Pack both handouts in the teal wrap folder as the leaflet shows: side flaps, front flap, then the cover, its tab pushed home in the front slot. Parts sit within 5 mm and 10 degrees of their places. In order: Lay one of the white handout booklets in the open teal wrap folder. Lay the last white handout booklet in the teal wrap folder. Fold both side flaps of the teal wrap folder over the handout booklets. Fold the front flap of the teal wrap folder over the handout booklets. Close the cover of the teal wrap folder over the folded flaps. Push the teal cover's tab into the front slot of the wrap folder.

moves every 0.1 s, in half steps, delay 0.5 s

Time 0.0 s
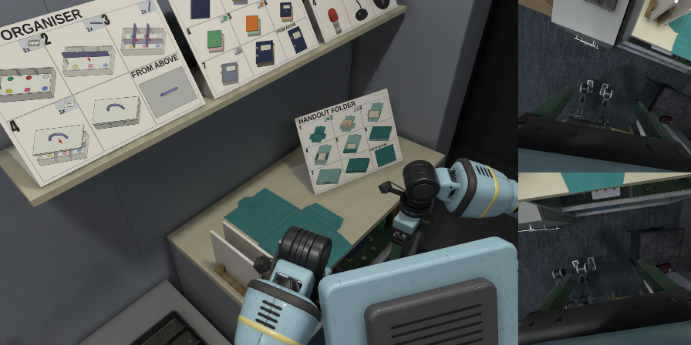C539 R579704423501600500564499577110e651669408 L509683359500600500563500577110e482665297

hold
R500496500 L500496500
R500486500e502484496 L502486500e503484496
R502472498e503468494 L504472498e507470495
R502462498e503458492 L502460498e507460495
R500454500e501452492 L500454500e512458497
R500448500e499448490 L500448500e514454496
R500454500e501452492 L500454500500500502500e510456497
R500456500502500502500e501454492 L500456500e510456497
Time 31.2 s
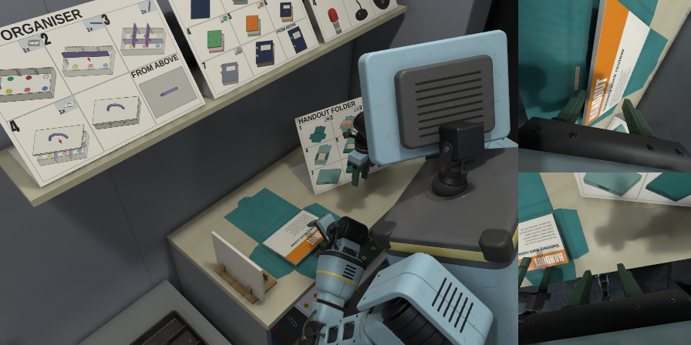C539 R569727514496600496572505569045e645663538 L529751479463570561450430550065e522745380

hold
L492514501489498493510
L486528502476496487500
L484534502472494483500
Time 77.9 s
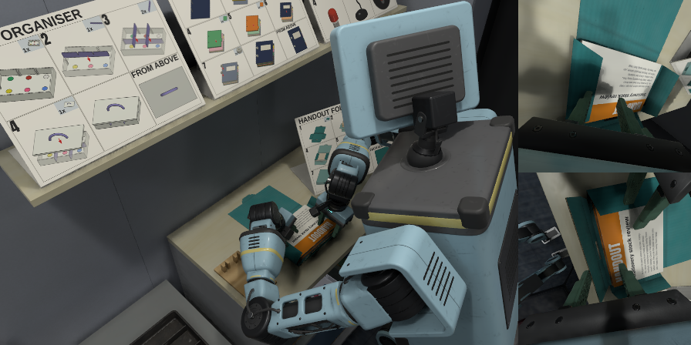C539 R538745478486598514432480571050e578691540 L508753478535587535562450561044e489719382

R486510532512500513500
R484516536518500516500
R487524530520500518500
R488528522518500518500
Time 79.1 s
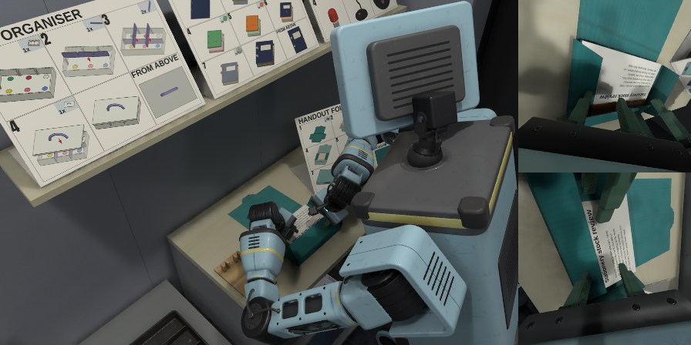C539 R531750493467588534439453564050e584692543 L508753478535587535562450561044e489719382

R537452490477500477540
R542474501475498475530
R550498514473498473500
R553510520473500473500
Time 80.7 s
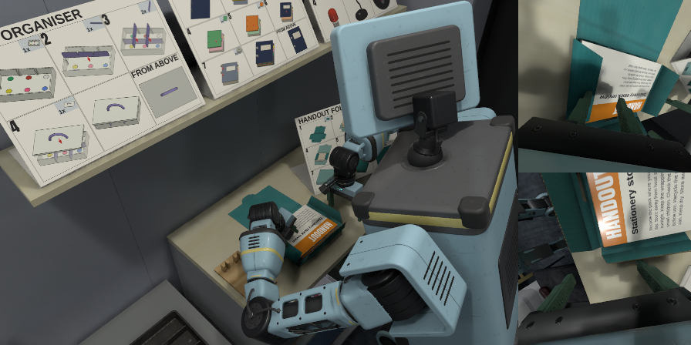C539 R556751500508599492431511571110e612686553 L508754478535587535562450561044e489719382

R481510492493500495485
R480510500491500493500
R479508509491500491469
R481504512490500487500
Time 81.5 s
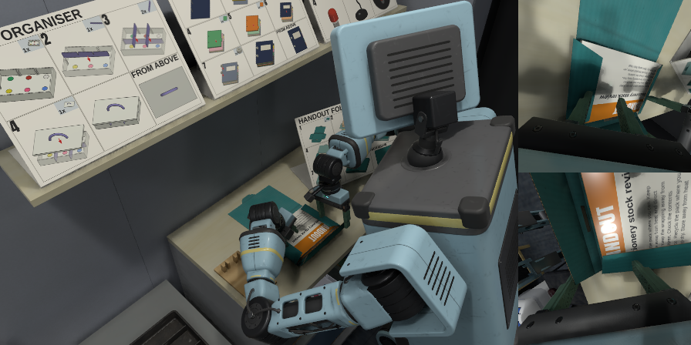C539 R546753493514598485432520571088e598690549 L508753478535587535562450561044e489719382

R488510514502500504488
R489512511514502514500
R493516509523500521500e509492505
R495518505525500523500e506494503
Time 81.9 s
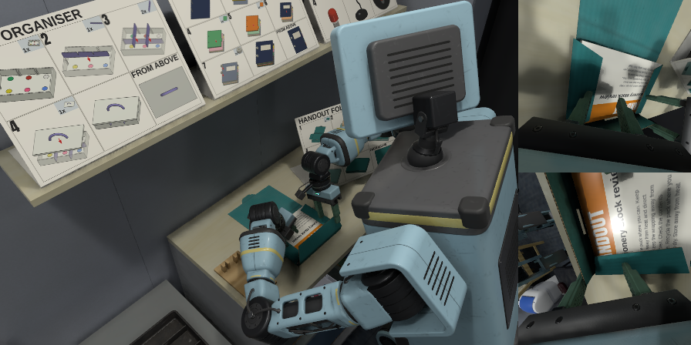C539 R543753496523595477434532568055e596690548 L508753478535587535562450561044e489719382

R496518500523500521500e504500502
R498512498514500514500
hold
hold
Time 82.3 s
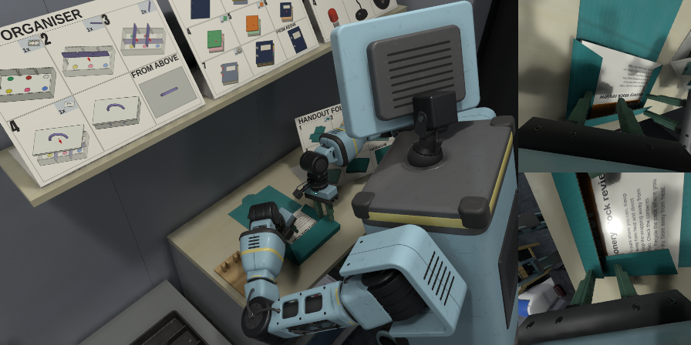C539 R540754499517597482433525570036e595690548 L508753478535587535562450561044e489719382

hold
L495484495502500496486
L490462487505502495460
L492464487514512502460
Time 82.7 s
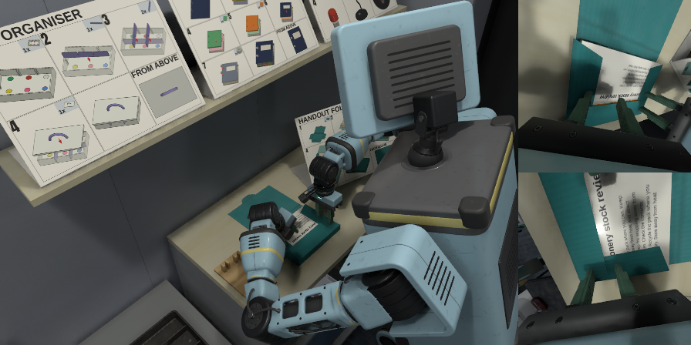C539 R540757499505600495431507572036e596689549 L508754478535587535562450561044e489718382

L501486490519522510500
L505500493522524512500
L505502493522526514500
L505500491522526514500
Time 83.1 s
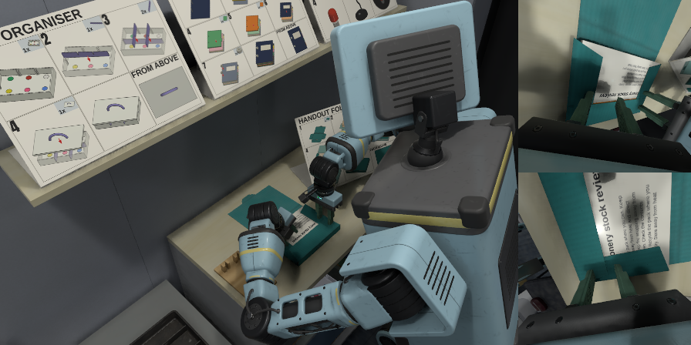C539 R540757499505600495431507572036e596690549 L507751477537586536561449560033e489718382

L507500491522526514500
L507500493522526514500
L505502493522526514500
L505502491522526514500
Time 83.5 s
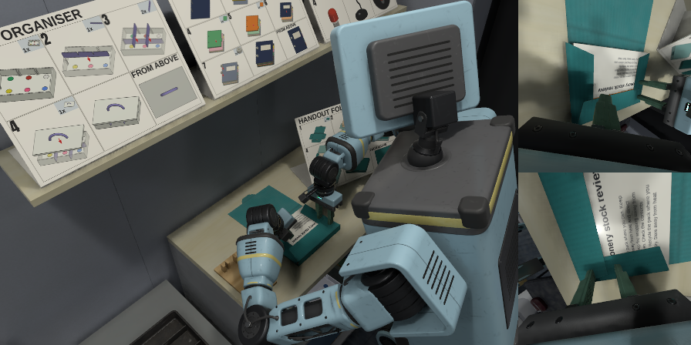C539 R540757499505600495431507572036e596689549 L507748475537583542573446542000e488718376

L507500491522526514500
L507498491522526514500
L507500491522526514500
L507502491522526514500
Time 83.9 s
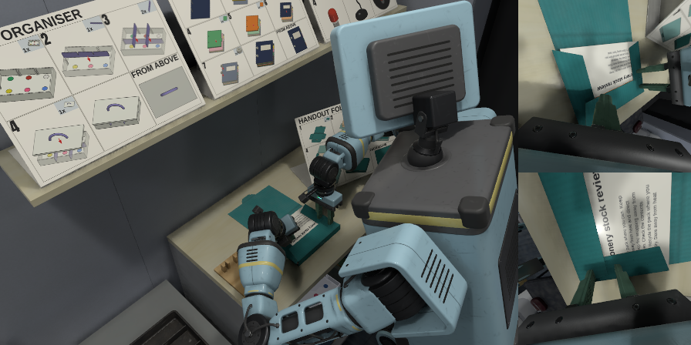C539 R540757499505600495431507572036e596689549 L509748473537579548584449518000e488719371

L507500491522526514500
L507500491522526514500
L507500491522526514500
L507500491522526514500
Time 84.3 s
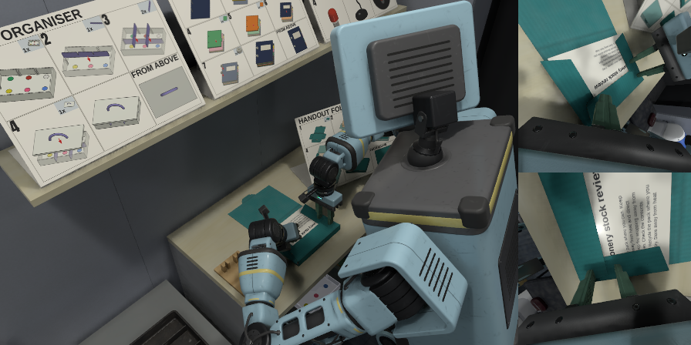C539 R540757499505600495431507572036e596689549 L510748471539575553590458492000e488719366

L505500491522526514500
L507500491522526514500
L507500491522526514500
L507500491522526514500
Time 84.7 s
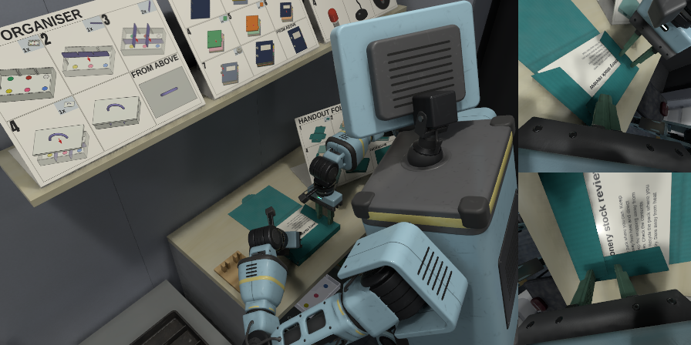C539 R540757499505600495431507572036e596689549 L512748469543570557590471468000e489720361

L507502491520524512500
L503510494513514508500
L502520498
L500524500
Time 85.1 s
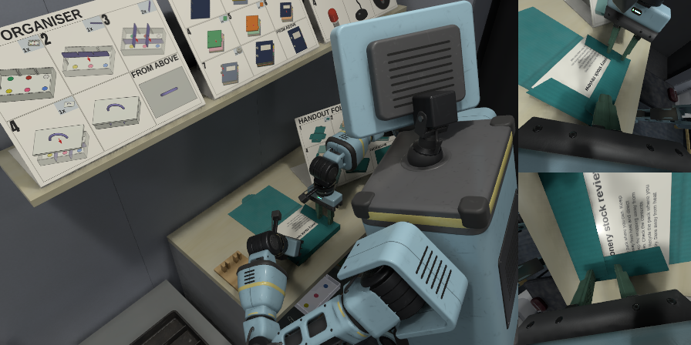C539 R540757499505600495431507572036e596689549 L513748467548565559584487447000e489720358

L500522500
L500520500
L500520500
L500518500
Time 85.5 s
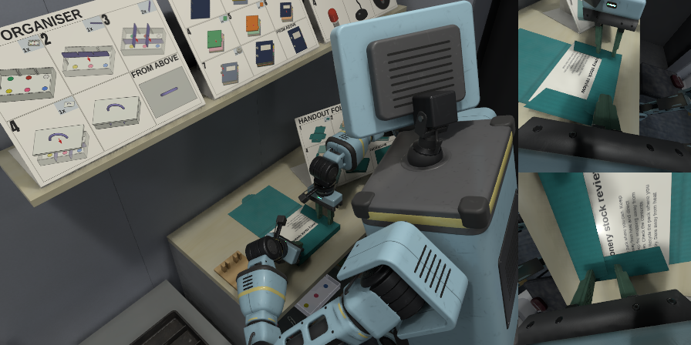C539 R540757499505600495431507572036e596689549 L514749465551561560576501435000e490721355

L500516500
L500514500
hold
hold
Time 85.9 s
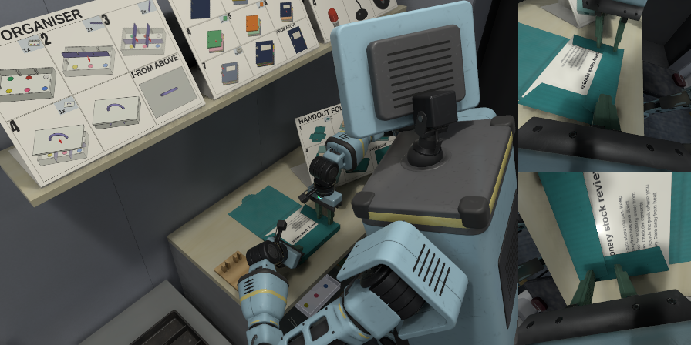C539 R540757499505600495431507572036e596689549 L514754465551561560576500435000e492722355

R504468500496500497504
R500440504493500495540
R473446525498500498540
R443468545502500500540
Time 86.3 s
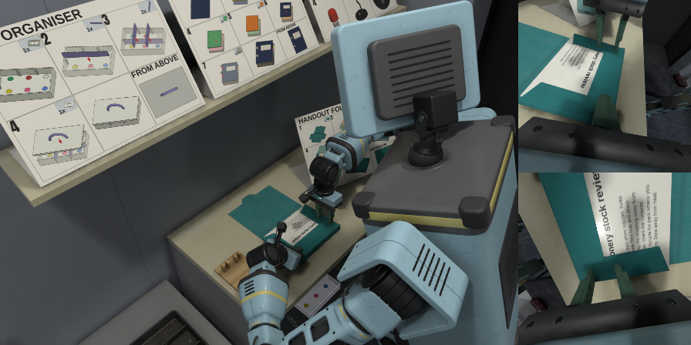C539 R539757499505600495431507572036e596689549 L514755466551561561576501435000e493723355

R428480555502500502540
R424480555502500504530
R426480555504500503500
R426484555504500503500e462482488
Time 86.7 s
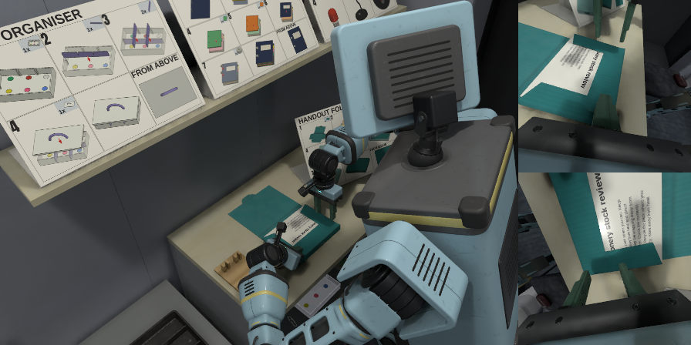C539 R539749500507600493431510572059e597687550 L514755466551560561576501435000e493723355

R428498553e460488485
R430512553502500502500e457498481
R432520551502500502500e455506475 Le494496501
R432522551e452506469
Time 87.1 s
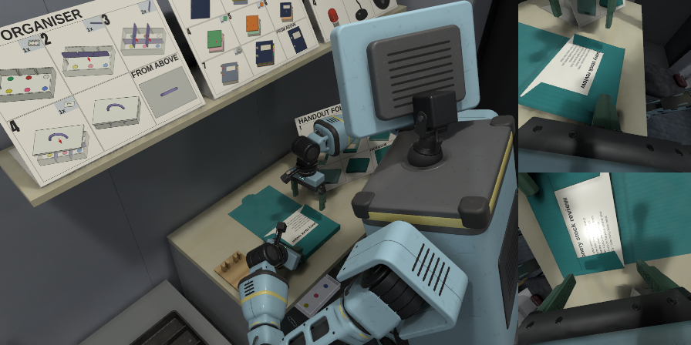C539 R524744511505600494431508572110e591684549 L514755466551560561576501435000e493723355

R430522551502500502500
R432526551
R441538545
R455548542
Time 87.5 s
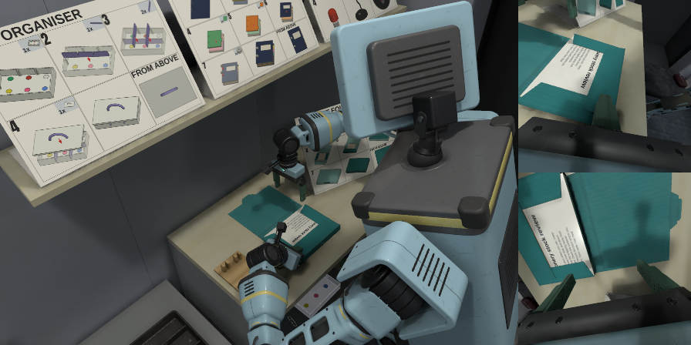C539 R509744523504600496431506572110e582682545 L514755466551560561576501435000e493723355

R475536525
hold
hold
hold
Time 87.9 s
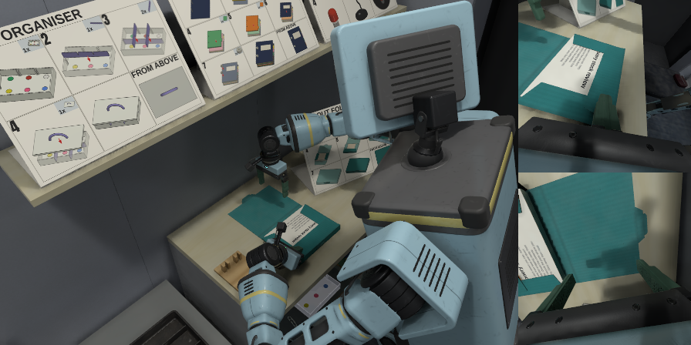C539 R495749534504600496431505572110e570683537 L514755466551560561576501435000e492722355

hold
hold
hold
R498502500
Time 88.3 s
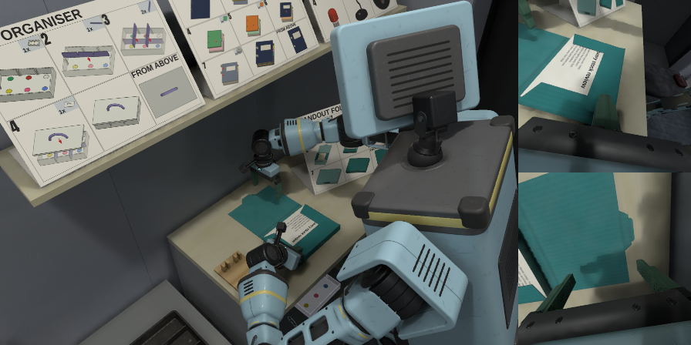C539 R490755538503600496431505572110e563686530 L514755466551560561576501435000e492723355

hold
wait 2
R500508500
R500514500
R500516498
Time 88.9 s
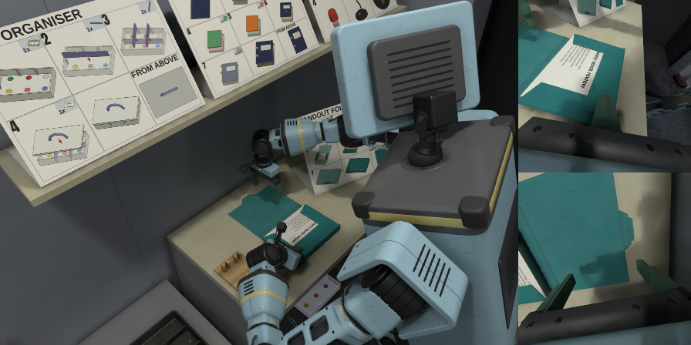C539 R490755538503600497431505572110e563686530 L514755466551560561576501435000e492723355

R500516498
R500516498
R500516498
R500516498
R500516498
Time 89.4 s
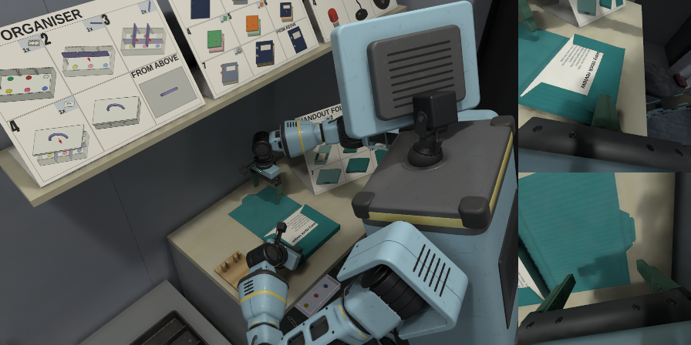C539 R490757538503600497431505572110e563687530 L514755466551560561576501435000e492723355

R498516496
R498514496
R500514498
hold
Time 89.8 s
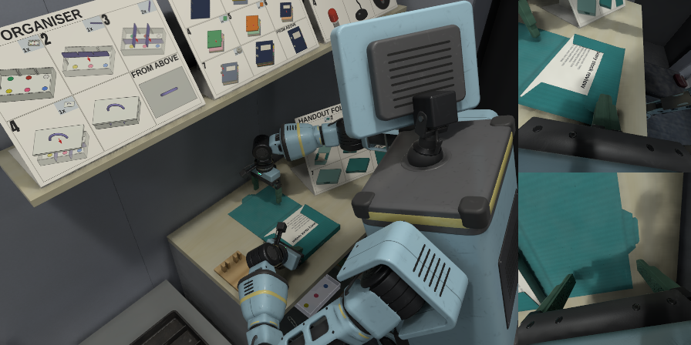C539 R490760538503600497431505572110e563688529 L514755466551560561576501435000e492723355

R500512498
hold
hold
R503510494
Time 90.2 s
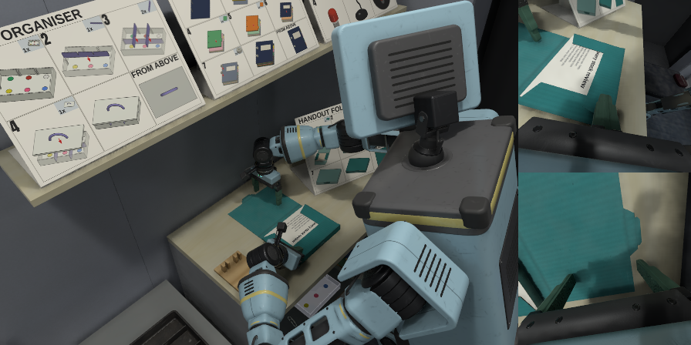C539 R490762537502600498431503573110e562690528 L514755465551560561576501435000e492722355

R507508489
R508504487
R512502484
hold
R505502493
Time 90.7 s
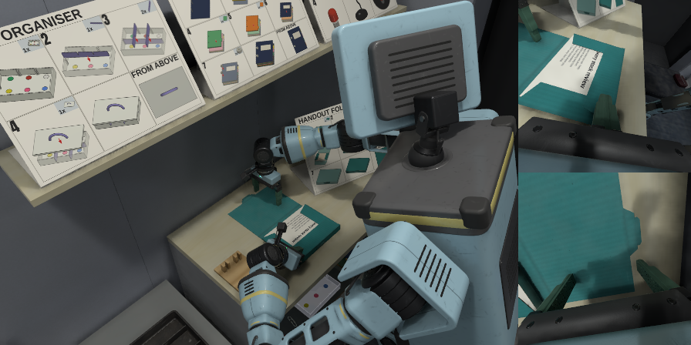C539 R490762537502600498431502573109e563690528 L514755465551560561576501435000e492723355

R503498496
R503494496
R503492496
R502490496
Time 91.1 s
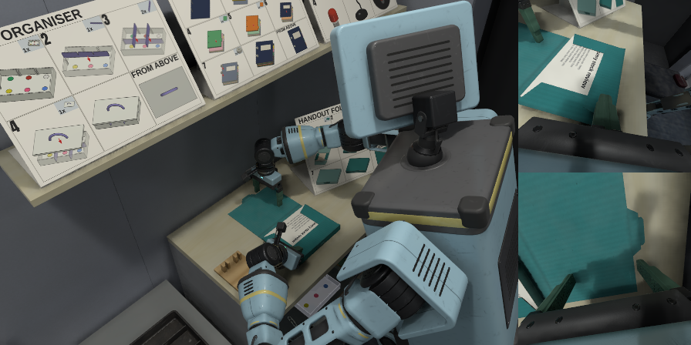C539 R491762536502600498431503572110e565690530 L514755466551560561576501435000e492723355

R494494501
R491498505
R493500507
R497500504
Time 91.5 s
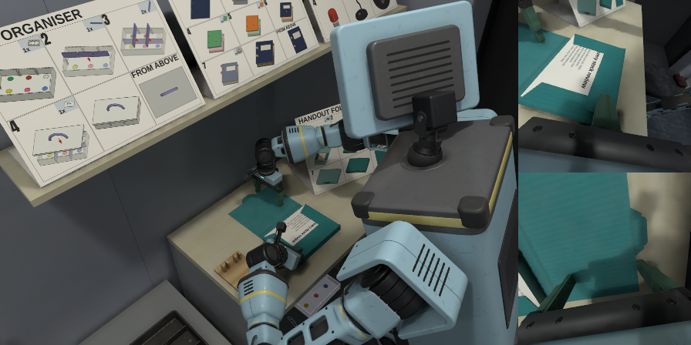C539 R492761536503600498431504572110e565690531 L514755466551560561576501435000e492723355

hold
hold
hold
R500510502
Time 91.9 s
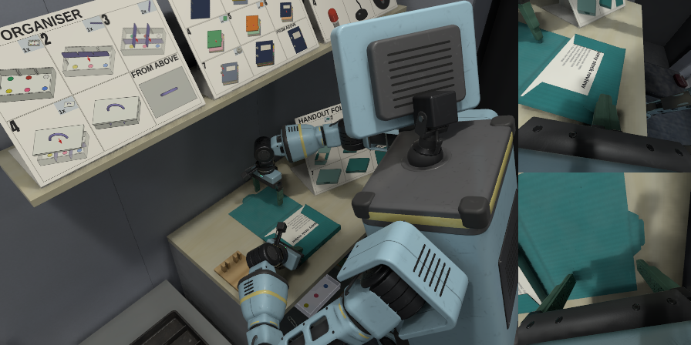C539 R491760536503600497431505572110e564689530 L514755466551560561576501435000e492723355

R504518503500502500500
R506514499
R506506497e505496507
R507506495
R509506493
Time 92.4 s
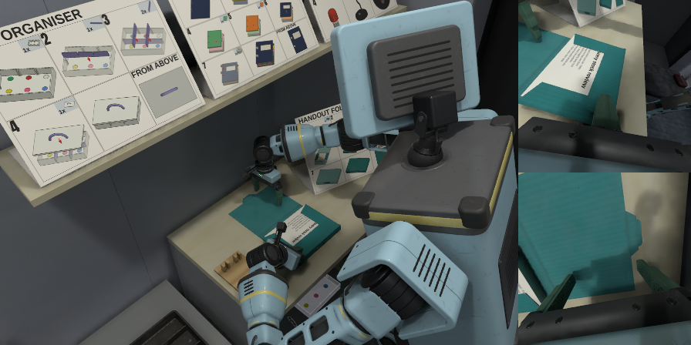C539 R491760536503600497431505572110e563689529 L514755466551560561576501435000e492722355

R507504493
hold
R504500498
R504498498496500497500
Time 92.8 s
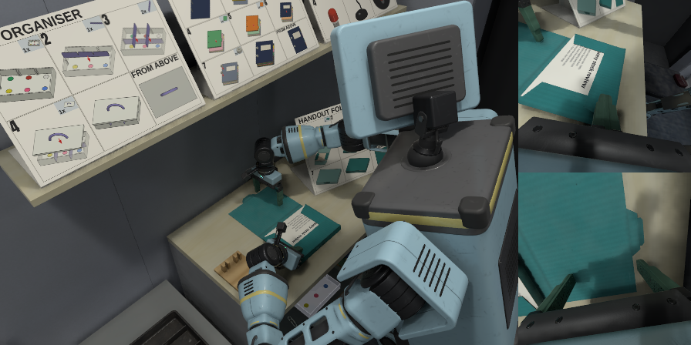C539 R491762536502600497431504573110e564689530 L514755466551560561576501435000e492723355

R502496496495500495500
R502494496495500495500
R500490496496500497500
R500490496496500497500
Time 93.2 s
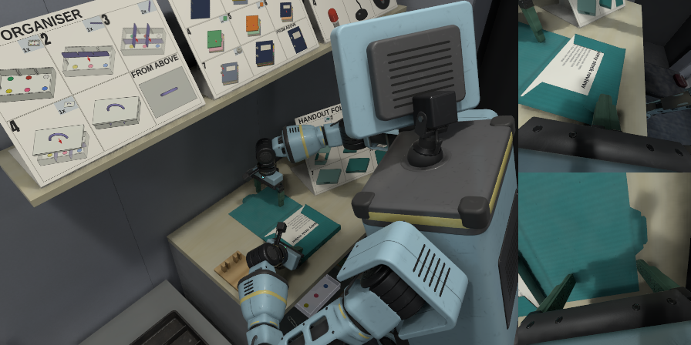C539 R492762536502600498431503573110e565689531 L514755466551560561576501435000e492723355

R502490496
R502490496496498497500
R502482496495498495500
R501472494495500495500
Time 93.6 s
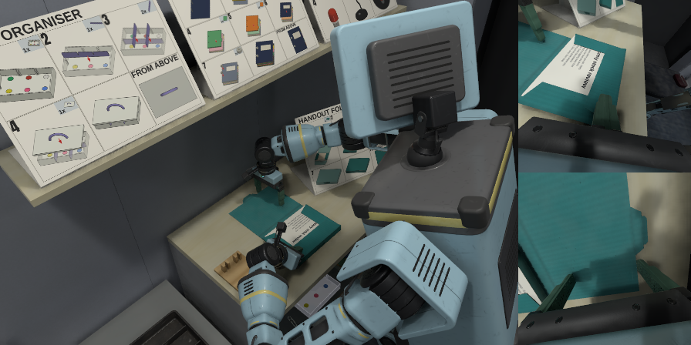C539 R493761536505600495432507573110e564689530 L514755466551560561576501435000e492723355

R505460491496500497500
R508448487496500497500
R512440482
R517438478
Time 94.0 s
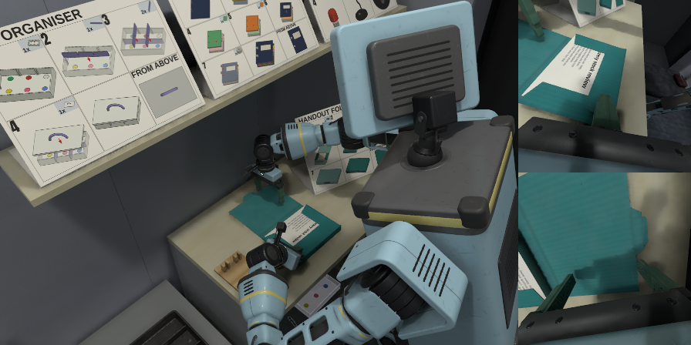C539 R493759536507600493432509573110e564688530 L514755466551560561576501435000e492723355

R521446473498498500500e523474527
R521460473
R519468476500498500500
R521470475500498500468
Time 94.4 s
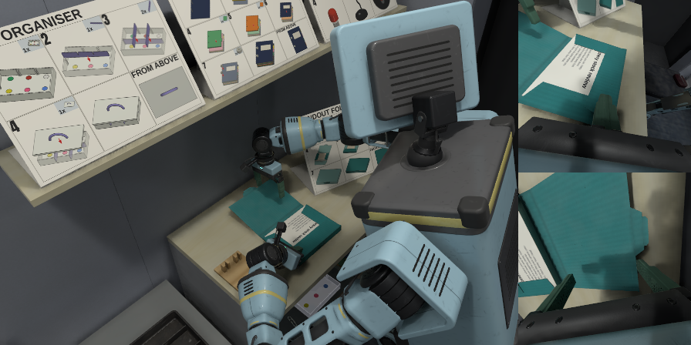C539 R494750535509599491433513573110e564684532 L514755466551560561576501435000e492723355

R525466473502500502500
R527464471504500503460
R536468461505500505460
R545476452505500505460
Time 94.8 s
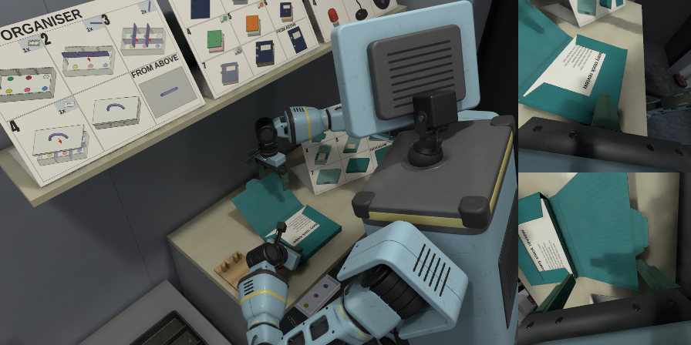C539 R497739531508599491432512573110e569679537 L514755466551560561576501435000e492722355

R548486450502498504460e531492520
R545492452500498500461
R529498470
hold
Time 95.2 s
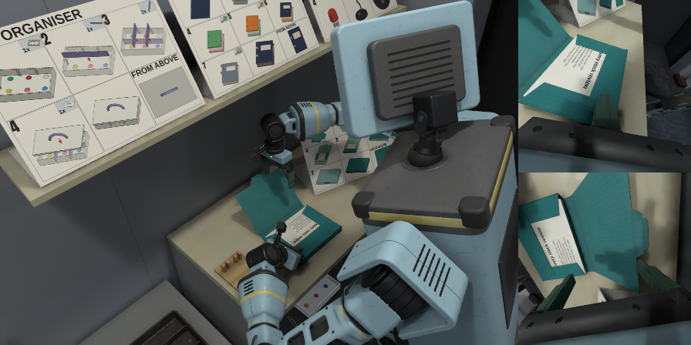C539 R502731525506600494432508573110e575676542 L514755466551560561576501435000e492722355

hold
hold
hold
hold
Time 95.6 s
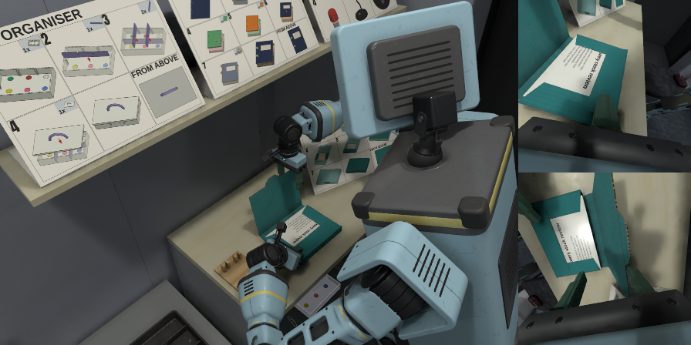C539 R512727515503600498431504573060e581675546 L514755466551560561576501435000e492723355

R491500511502502504495
R486502518507502505500
R490502513505502505495
R497500504
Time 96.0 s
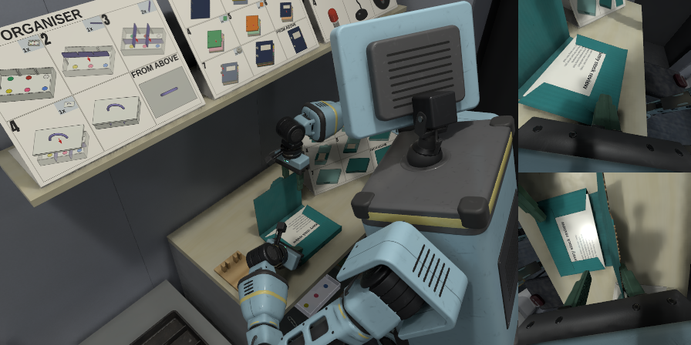C539 R513727513503600497431504572050e582675546 L514755466551560561576501435000e492723355

R500500502500500500495
hold
R498502500500500500495
hold
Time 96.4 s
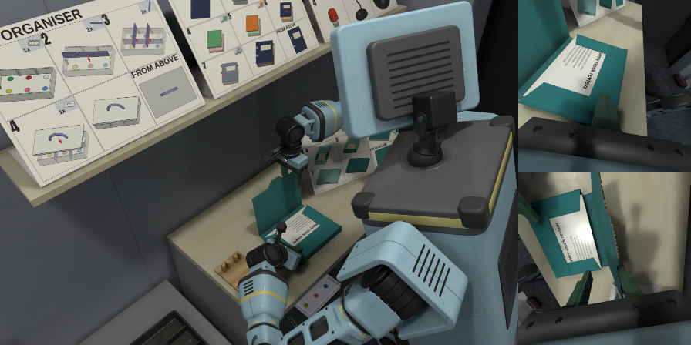C539 R512728515501600500432501573040e582675546 L514755466551560561576501435000e492723355

R500500500500500500495
R500500500
R500500500500500500495
hold
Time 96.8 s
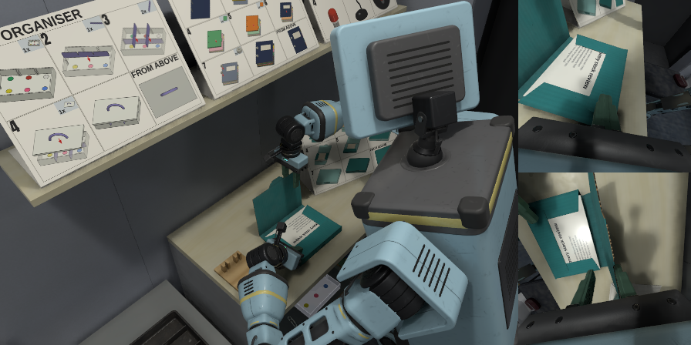C539 R512727516500600500432500573030e582675546 L514755466551560561576501435000e492723355

R498500500500500500495
hold
R500502500500500500495
R500502500
